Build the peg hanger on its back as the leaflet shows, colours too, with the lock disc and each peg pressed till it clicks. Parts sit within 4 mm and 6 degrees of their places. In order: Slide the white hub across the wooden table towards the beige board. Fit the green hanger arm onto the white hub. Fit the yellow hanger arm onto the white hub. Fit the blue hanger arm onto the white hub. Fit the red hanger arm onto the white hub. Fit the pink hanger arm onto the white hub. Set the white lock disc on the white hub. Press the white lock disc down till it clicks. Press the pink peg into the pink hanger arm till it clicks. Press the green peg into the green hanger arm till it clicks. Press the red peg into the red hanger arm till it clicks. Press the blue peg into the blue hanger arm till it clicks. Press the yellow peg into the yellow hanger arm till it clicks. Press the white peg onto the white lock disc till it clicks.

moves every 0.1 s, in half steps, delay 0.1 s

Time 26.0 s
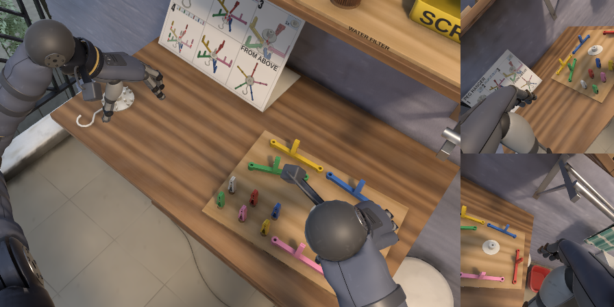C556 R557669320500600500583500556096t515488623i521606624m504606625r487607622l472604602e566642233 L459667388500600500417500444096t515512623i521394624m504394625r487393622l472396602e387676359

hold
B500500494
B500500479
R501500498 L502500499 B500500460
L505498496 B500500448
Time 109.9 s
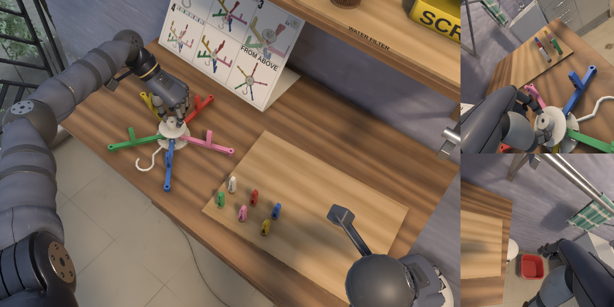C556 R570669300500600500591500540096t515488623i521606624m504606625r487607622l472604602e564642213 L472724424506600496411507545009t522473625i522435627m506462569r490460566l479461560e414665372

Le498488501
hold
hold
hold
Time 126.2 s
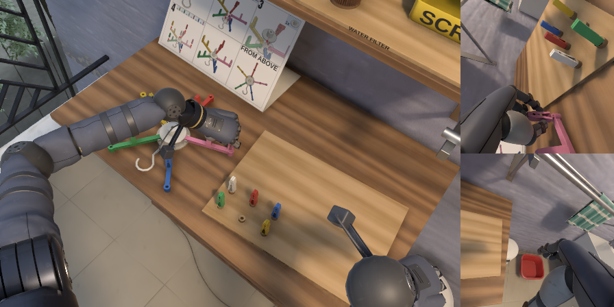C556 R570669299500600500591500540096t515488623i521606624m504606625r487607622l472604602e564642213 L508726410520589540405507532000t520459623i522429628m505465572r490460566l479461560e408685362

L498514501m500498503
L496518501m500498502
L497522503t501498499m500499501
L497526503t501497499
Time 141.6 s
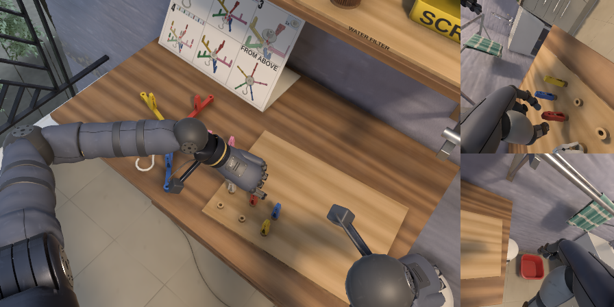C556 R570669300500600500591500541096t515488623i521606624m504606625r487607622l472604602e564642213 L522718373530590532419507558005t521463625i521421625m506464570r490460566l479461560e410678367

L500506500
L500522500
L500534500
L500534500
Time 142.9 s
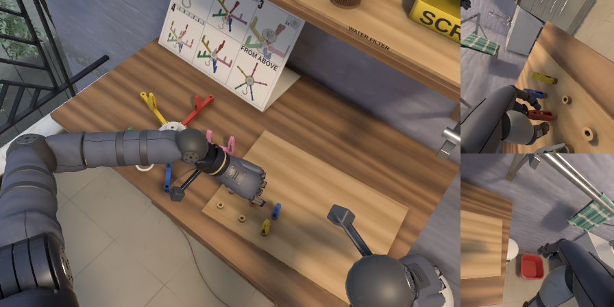C556 R570669299500600500591500540096t515488623i521606624m504606625r487607622l472604602e564642213 L522727373531590532419507558004t521462625i521422626m506464571r490460566l479461560e411682365

Li502503501
hold
Li500503501
Li500504500
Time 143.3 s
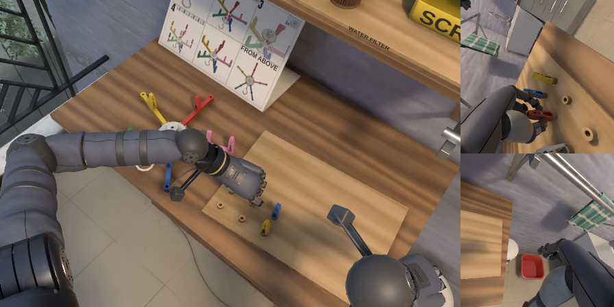C556 R570669299500600500591500540096t515488623i521606624m504606625r487607622l472604602e564642213 L522726373531590532419507558000t521456623i523426627m505464572r490460566l479461560e411682365

Li499505500
Lt500499500i499506499
Lt500498499i499507499
Lt501496498
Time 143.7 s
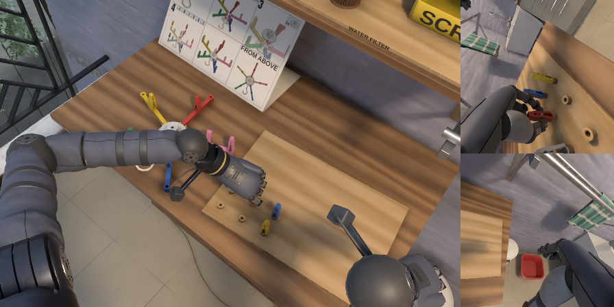C556 R570669299500600500591500540096t515488623i521606624m504606625r487607622l472604602e564642213 L522726373531590532419507558000t521457623i523429627m505464572r490460566l479461560e411682365

Li499507499
L500496500t501493498
L500476500t501491497
L499450502
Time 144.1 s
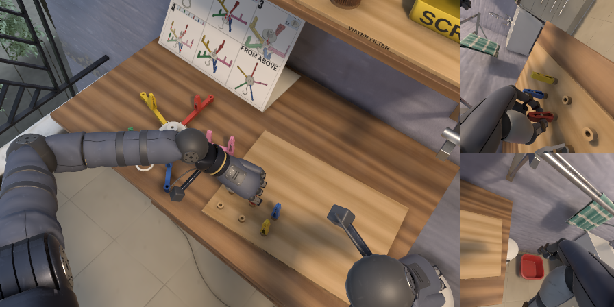C556 R570669299500600500591500540096t515488623i521606624m504606625r487607622l472604602e564642213 L522726373531590532419507558000t521457623i522430627m505464572r490460566l479461560e411681365

L492426521500496500500
L482416545500490500500
L476434570500476500500
L470458587500460500500e481476500
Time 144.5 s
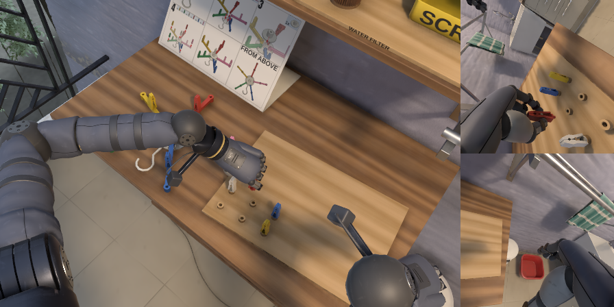C556 R570669299500600500591500540096t515488623i521606624m504606625r487607622l472604602e564642213 L520710380529589534416507554000t521456623i522429627m505464572r490460566l479461560e408671368

L467478592500450500500
L469488589500448500500
L471494584500446500500
L473498584500446500500
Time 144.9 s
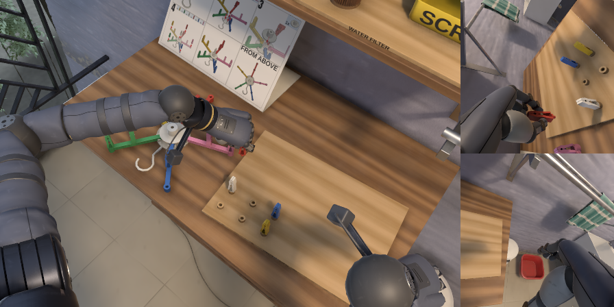C556 R570669300500600500591500540096t515488623i521606624m504606625r487607622l472604602e564642213 L513706397518590540404508526000t521456623i522429627m505464572r490460566l479461560e406670367

L475500581502446499500
L475502581502444499500
L474506579502444499500
L474512579502446499500
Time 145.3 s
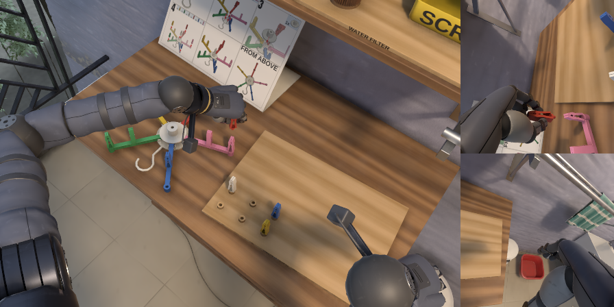C556 R570669299500600500591500540096t515488623i521606624m504606625r487607622l472604602e564642213 L507706415501590544401508485000t521456623i522429627m505464572r490460566l479461560e407671368

L475516581502446499500
L474518585502446499500
L471520590502448499500
L470524593502450499500
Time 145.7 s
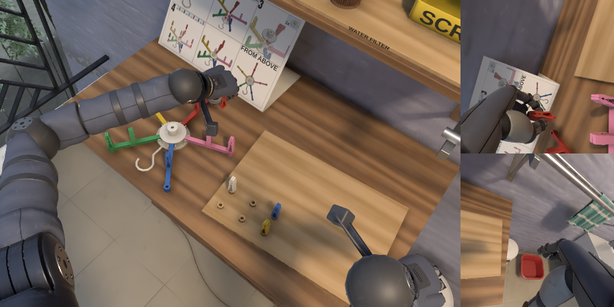C556 R570669299500600500591500540096t515488623i521606624m504606625r487607622l472604602e564642213 L500709435482590541418509444000t521456623i522429627m505464572r490460566l479461560e417677369

L473534588502458499500
L475546577501470502500
L486554548501484502500
L495550518
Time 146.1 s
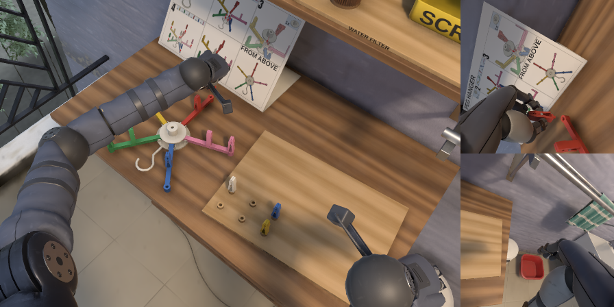C556 R570669299500600500591500540096t515488623i521606624m504606625r487607622l472604602e564642213 L494716451472590534435509424000t521456623i522429627m505464572r490460566l479461560e427682369

L499532502
hold
hold
L501500498
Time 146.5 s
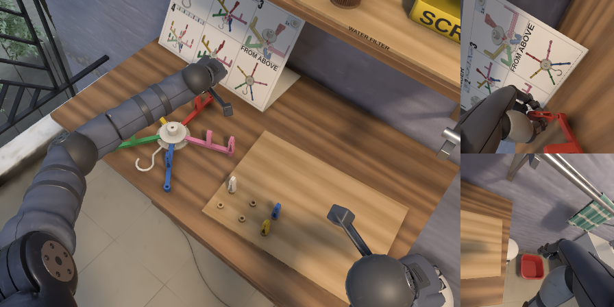C556 R570669299500600500591500540096t515488623i521606624m504606625r487607622l472604602e564642213 L493723453471590534437509423000t521456623i522429627m505464572r490460566l479461560e429684368

L502502499
L502506501498498501500
L502510501494494502500
L504508501
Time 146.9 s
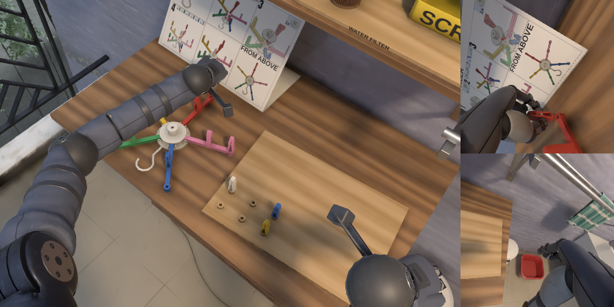C556 R570669299500600500591500540096t515488623i521606624m504606625r487607622l472604602e564642213 L493724453471590534437509423000t521456623i522429627m505464572r490460566l479461560e429685368

L502506499
L500504500
L498504499
hold
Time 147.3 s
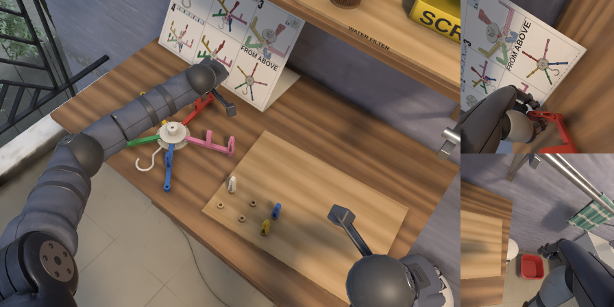C556 R570669299500600500591500540096t515488623i521606624m504606625r487607622l472604602e564642213 L494725453470590531439507421000t521456623i522429627m505464572r490460566l479461560e432685368

L500502500
hold
hold
L498506501498504501500
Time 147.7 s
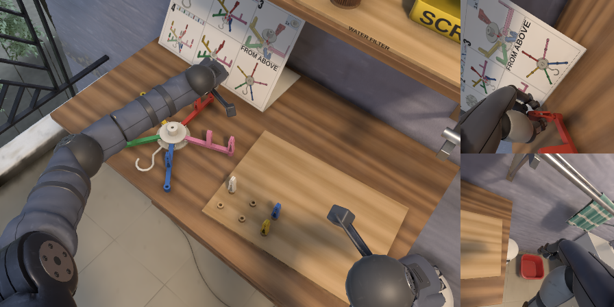C556 R570669299500600500591500540096t515488623i521606624m504606625r487607622l472604602e564642213 L494725453470590531439507421000t521455623i522429627m505464572r490460566l479461560e432685368

L498510501498506501500
L498510501
L498512501500502500500
Lt500501500
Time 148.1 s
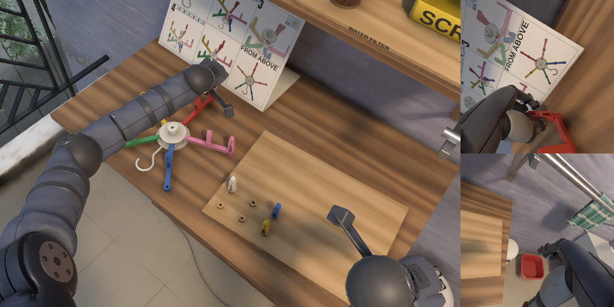C556 R570669299500600500591500540096t515488623i521606624m504606625r487607622l472604602e564642213 L493726453471590532437507423000t521455623i522429627m506464572r490460566l479461560e431685368

Lm500501500
L500510500
L499510498499500502500t501498500
Lt501495499
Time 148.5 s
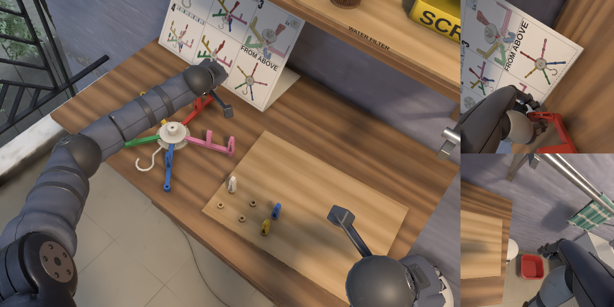C556 R570669299500600500591500540096t515488623i521606624m504606625r487607622l472604602e564642213 L494726454471590532436507423000t520458623i522431627m506465572r490460566l479461560e431686368

L498510499t501493498m501499501
L498514501
L499518498t500498499m500499501
L499522498t501497498m499499501
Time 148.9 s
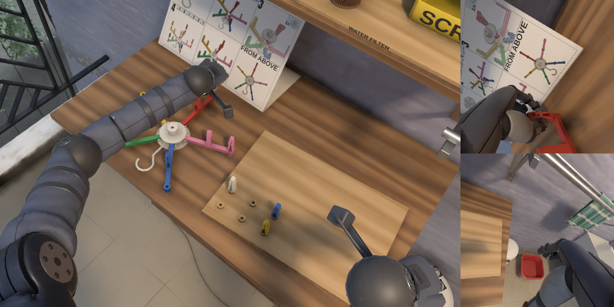C556 R570669299500600500591500540096t515488623i521606624m504606625r487607622l472604602e564642213 L494726454471590533436507423000t520457623i522430627m506465572r490460566l479461560e431686368

L499526498
L498528499t501495498m499499502
L498526499t501493498
Lt502491497m499500503
